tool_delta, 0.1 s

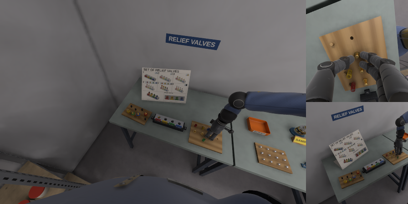R 414 786 348, 1 100 0, -66 1 -75, 14, tips 0 -19 177, 15 18 179, -15 18 178. Base. Camera 831, 0 77 64, 100 1 0

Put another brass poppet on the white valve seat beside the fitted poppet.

R500500505500499500501t500500500i500500500m500500500 B500500500
